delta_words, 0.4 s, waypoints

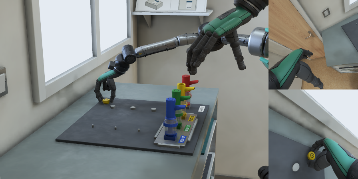R -125 520 1663, 0 100 0, -87 0 49, 35, tips 15 22 125, 24 72 125, 6 72 126, -10 40 66, -21 39 60. L 184 217 926, 1 100 0, 99 -1 11, 96, tips 15 12 123, 21 -106 124, 4 -106 125, -13 -107 122, -28 -104 102. Base. Camera 553, 0 28 96, 100 2 0

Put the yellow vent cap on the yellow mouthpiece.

R down 3 tipaway 0 close 23t500508500i500492500m500491500r500500500l500500500 L right 0 B500500500
